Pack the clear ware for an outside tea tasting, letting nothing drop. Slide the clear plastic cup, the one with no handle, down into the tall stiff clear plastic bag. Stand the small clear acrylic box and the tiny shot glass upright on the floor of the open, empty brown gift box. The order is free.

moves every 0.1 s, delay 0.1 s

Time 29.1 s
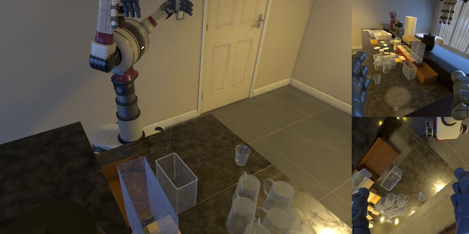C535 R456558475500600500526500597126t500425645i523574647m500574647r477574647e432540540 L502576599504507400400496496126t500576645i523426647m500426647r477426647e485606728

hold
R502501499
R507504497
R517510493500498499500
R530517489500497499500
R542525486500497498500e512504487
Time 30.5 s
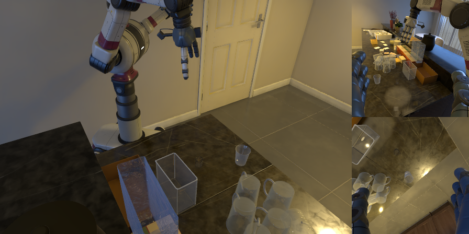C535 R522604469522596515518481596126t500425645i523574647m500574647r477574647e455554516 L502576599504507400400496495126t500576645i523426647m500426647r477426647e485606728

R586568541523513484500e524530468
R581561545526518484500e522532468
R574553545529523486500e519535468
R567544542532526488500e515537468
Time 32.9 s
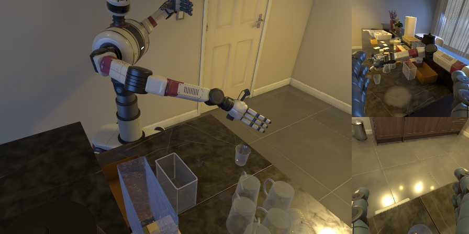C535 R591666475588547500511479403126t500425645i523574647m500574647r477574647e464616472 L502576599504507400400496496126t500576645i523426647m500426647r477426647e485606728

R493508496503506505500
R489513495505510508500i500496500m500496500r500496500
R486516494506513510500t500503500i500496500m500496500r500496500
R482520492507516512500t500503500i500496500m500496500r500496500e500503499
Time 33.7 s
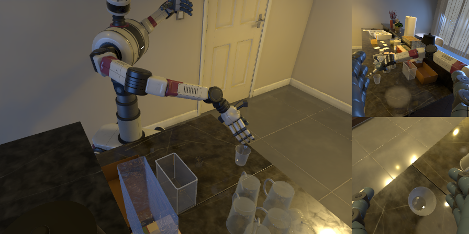C535 R578681469566573480474497403115t500433646i523566647m500566647r477566647e464617472 L502577599504507400400496496126t500576645i523426647m500426647r477426647e485606728

R487516494506513510500t500504501i500498500m500498500r500498500e506502505
R490511496504509508500t500499500i500501500m500501500r500501500
R493508497502506506500t500504500i500498500m500498500r500498500
R497504498501503503500t500499499i500501500m500501500r500501500
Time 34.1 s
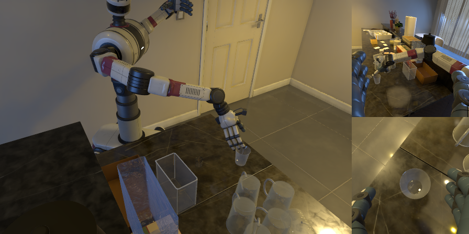C535 R573686467554581477461500408111t500435646i523564647m500564647r477564647e466617473 L502576599504507400400496496126t500576645i523426647m500426647r477426647e485606728

hold
hold
R500500500500500500500
R500501500t500504500i500497500m500497500r500497500
R502505498501501502500t500510500i500489500m500489500r500489500
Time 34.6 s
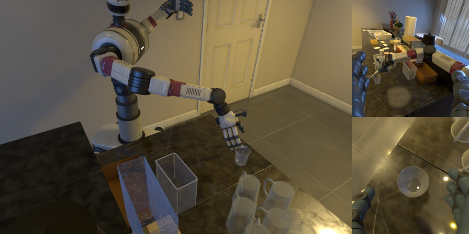C535 R573687467553582477460500408112t500435645i523564647m500564647r477564647e466618473 L502576599504507400400496496126t500576645i523426647m500426647r477426647e485606728

R505512496501501503500t500506501i500498500m500498500r500498500
R507519495502501504500t500500499i500499500m500500499r500500499
R507523494502501505500t500500499i500497499m500497499r500497499
R505524494502501504500i500497499m500496499r500496499
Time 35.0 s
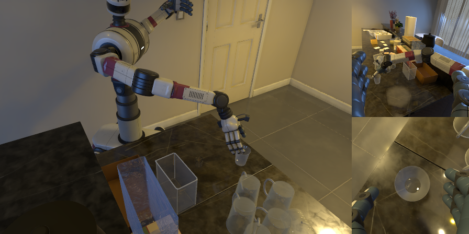C535 R575694465547585478458500409102t500439645i523559647m500559647r477559647e471623478 L502576599504507400400496495126t500576645i523426647m500426647r477426647e485606728

R504523497501500502500t500503500i500496500m500495500r500495500
R503519498t500504500i500498500
R502513499t500508502i500495501m500495501r500495501
R501506500500500500500t500502500i500498500m500499500r500499500
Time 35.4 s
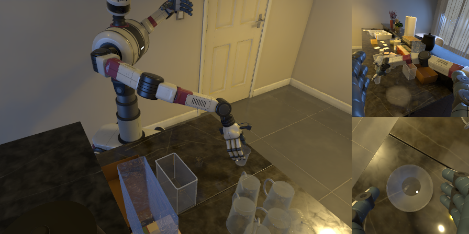C535 R577702464546587479458500409093t500443645i523554647m500554647r477554647e474628481 L502576599504507400400496495126t500576645i523426647m500426647r477426647e485606728

R500502500t500504500i500497500m500497500r500497500
Rt500510500i500494500m500494500r500494500
Rt500499500i500501500m500501500r500501500
Rt500500499i500497500m500497500r500497500
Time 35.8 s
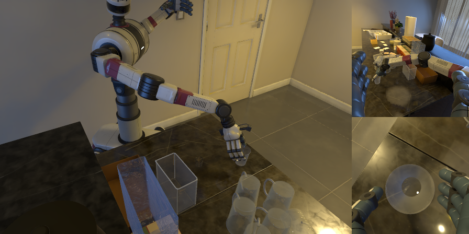C535 R577703464545587479458500409083t500449646i523550647m500550647r477550647e475628481 L502576599504507400400496496126t500576645i523426647m500426647r477426647e485606728

Rt500507500i500490500m500490500r500490500
Rt500510500m500488500r500488500
Rt500510500i500489500m500488500r500488500
Rt500508500i500488500m500488500r500488500
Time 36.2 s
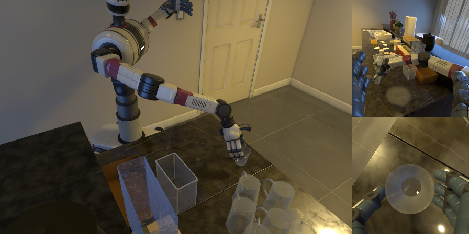C535 R577703464545587479458500409067t500455645i523541647m500540647r477540647e475628481 L502576599504507400400496496126t500576645i523426647m500426647r477426647e485606728

Ri500488500m500488500r500488500
Rt500501500i500488500m500493500r500489500
Rt500502499i500502499m500500499r500501499
Rt500507499i500503499m500500499r500503499
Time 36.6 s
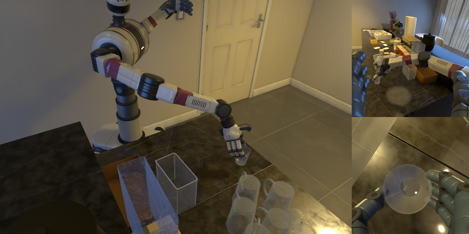C535 R577703464545587479458500409061t500456645i523532647m500534647r477529647e475628481 L502576599504507400400496496126t500576645i523426647m500426647r477426647e485606728

Rt500511499i500502499m500499499r500502499
Rt500509499i500498500m500496500
Rt500508499i500494499m500491499r500497500
Ri500492499m500490499r500497500
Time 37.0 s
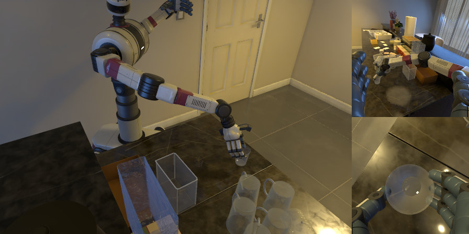C535 R577703464545587479458500409059t500461645i523535647m500537647r477531646e475628481 L502576599504507400400496496126t500576645i523426647m500426647r477426647e485606728

Rt500508499m500490499r500497500
hold
R500499500i500495499
R499492502
R498483504
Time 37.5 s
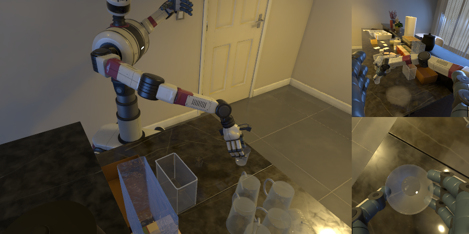C535 R577702464545587479458500409058t500460645i523533646m500535647r477528646e474627481 L502576599504507400400496496126t500576645i523426647m500426647r477426647e485606728

R497471509
R494465516500499500500
R490467529500496500500
R485474542500493501500
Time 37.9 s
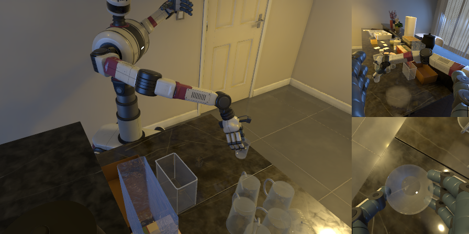C535 R575690469546586479459500409058t500460645i523533646m500535647r477528646e470618477 L502576599504507400400496496126t500576645i523426647m500426647r477426647e485606728

R481485551500491501500
R480495555500490501500
R480500556501489500500e494493496
R479501557501489500500e497496498
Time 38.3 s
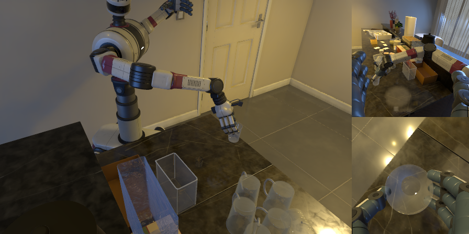C535 R567685491548586485472499404058t500460645i523533646m500535647r477528646e467612475 L502576599504507400400496496126t500576645i523426647m500426647r477426647e485606728

R479501557501489501500e500496501
R480501557500489501500e506496506
R480500557500489501500
R480501556501489501500
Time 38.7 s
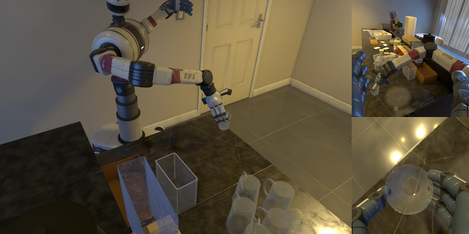C535 R559685515550586493487499401058t500460645i523533646m500535647r477528646e468610476 L502577599504507400400496496126t500576645i523426647m500426647r477426647e485606728

R480503554501490500500
R481507551500490500500
R485517542500492500500
R489526532501495501500e513517511
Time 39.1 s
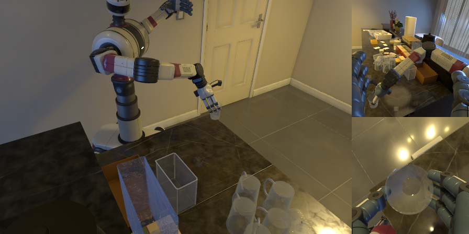C535 R551687537550586500502499400058t500460645i523533646m500535647r477528646e474610482 L502576599504507400400496496126t500576645i523426647m500426647r477426647e485606728

R492530521e511520509
R495529513500499500500
R497524507
R498518505
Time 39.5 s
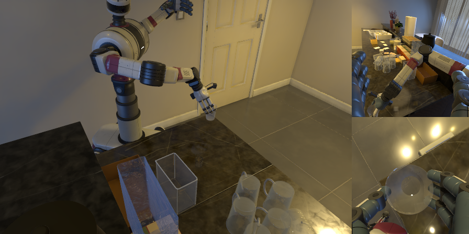C535 R548699546550587502505499400058t500460645i523533646m500535647r477528646e478617485 L502576599504507400400496496126t500576645i523426647m500426647r477426647e485606728

R500510501
hold
R500500500
hold
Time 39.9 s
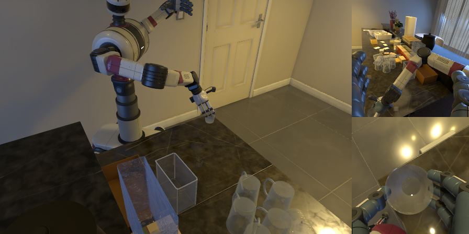C535 R548703546550587502505499400058t500460645i523533646m500535647r477528646e478618486 L502576599504507400400496496126t500576645i523426647m500426647r477426647e485606728

Rt500506499i500496500m500494499
Rt500502500i500499500m500498500
R499499499t500499500i500501500m500501500r500501500
Rt500498500i500502500m500502500r500503500
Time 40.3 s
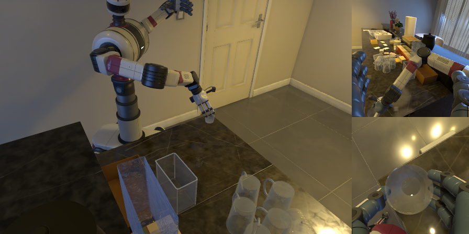C535 R548703547550587502505499400060t500459645i523534646m500536647r477528646e478618486 L502576599504507400400496496126t500576645i523426647m500426647r477426647e485606728

Rt500497500i500503500m500503500r500504500
Rt500496500i500504500m500504500r500505500
R500499500t500488500i500513500m500512500r500518501
R497491500i500514500m500512500r500519501
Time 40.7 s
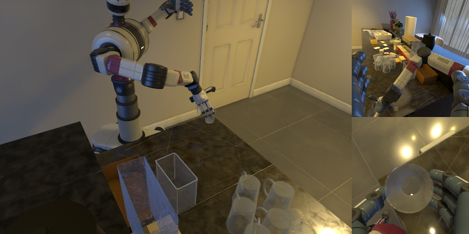C535 R548702546550587502505499400070t500454645i523540647m500542647r477536646e478618486 L502576599504507400400496496126t500576645i523426647m500426647r477426647e485606728

R494482500t500493500
R491470499
R488461497
R483456486500503500500e479476482
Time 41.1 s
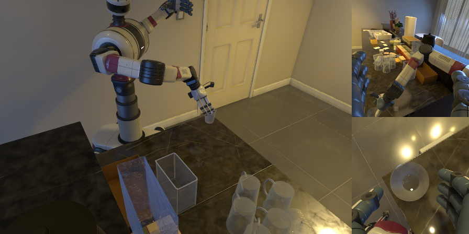C535 R544691546550587502505499400085t500448645i523550647m500550647r477550647e475611483 L502576599504507400400496496126t500576645i523426647m500426647r477426647e485606728

R479458473501506500500i500501500
R479473458501510501500
R481489447500512501500
R482500442500514501500
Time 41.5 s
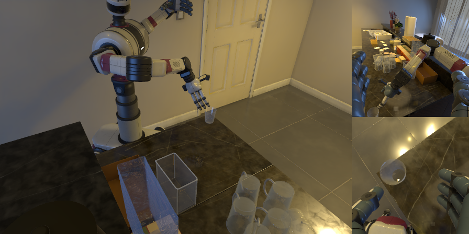C535 R535679530550587496492500400085t500448645i523551647m500550647r477550647e461605471 L502576599504507400400496496126t500576645i523426647m500426647r477426647e485606728

R483504440500514500500e461507473
R483504441499514500500e460511474
R482504441499514500500
R482505441500515501500
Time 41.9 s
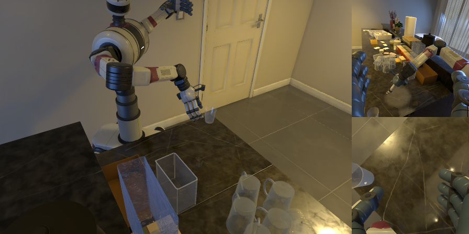C535 R527680504548586486472500404085t500448645i523551647m500550647r477550647e443609461 L502576599504507400400496496126t500576645i523426647m500426647r477426647e485606728

R483505441500515501500
R484504441499514500500
R484505442499514500500
R488512445500513500500
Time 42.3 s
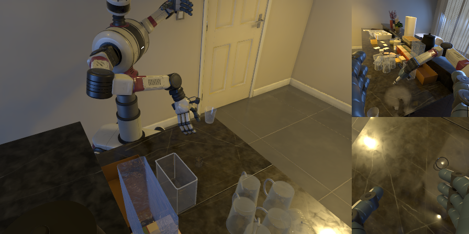C535 R520682479544587477453501412085t500448645i523551647m500550647r477550647e427612455 L502576599504507400400496496126t500576645i523426647m500426647r477426647e485606728

R494520450500511500500
R503528463499507500500
R509532477499503500500e510511501 Le500500500
R510527489
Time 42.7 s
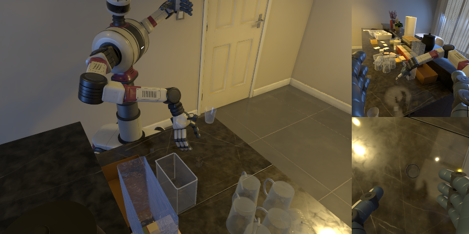C535 R520693463541587472443500418085t500448645i523551647m500550647r477550647e425617454 L502576599504507400400496496126t500576645i523426647m500426647r477426647e485606728

R507519495
R504509498
hold
R500500501500501500500
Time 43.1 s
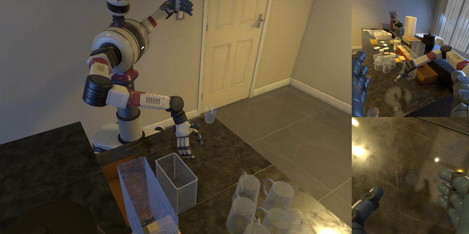C535 R522698461541587472443500418085t500448645i523551647m500550647r477550647e428618455 L502576599504507400400496496126t500576645i523426647m500426647r477426647e485606728

hold
R500500500500500500500
R501501500t500505500i500496500m500497500r500496500
R503505498t500512500i500488500m500489500r500489500
R505511496i500488500m500489500r500489500
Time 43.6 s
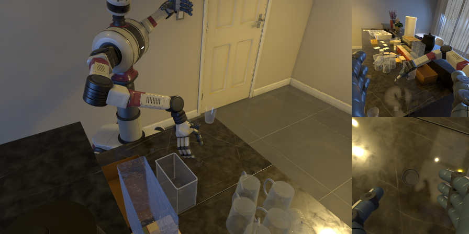C535 R522699461541587472443500418082t500450645i523549647m500549647r477549647e429618455 L502576599504507400400496496126t500576645i523426647m500426647r477426647e485606728

R508517494t500501500i500499500m500500499r500500499
R509521494t500507500i500498500m500498500r500498500
R507523495t500500499i500497500m500496500r500497500
R505523497t500502500m500495500r500495500
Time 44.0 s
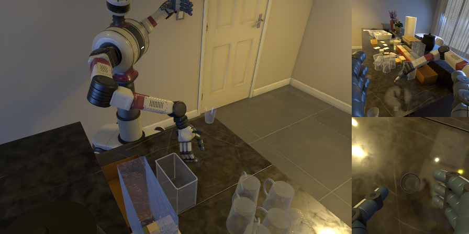C535 R525706459541587472443500418068t500457645i523542647m500543647r477542647e434620456 L502576599504507400400496495126t500576645i523426647m500426647r477426647e485606728

R503518498t500505500m500497500r500497500
R501513499t500515498i500493499m500494499r500493499
R500506499t500503500i500498500m500498500r500498500
Rt500498500i500501500m500500501r500501500
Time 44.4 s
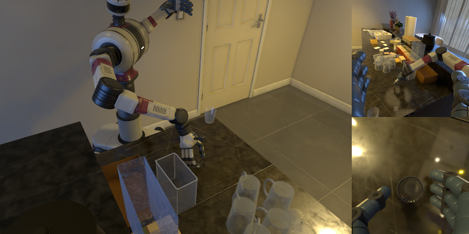C535 R526713458541587472443500418054t500465644i523536646m500537646r477536646e436622457 L502576599504507400400496496126t500576645i523426647m500426647r477426647e485606728

R500500500m500502501
Rm500501500r500502500
Rt500504500i500496500m500495499r500496500
Rt500512500i500488500m500488499r500488500
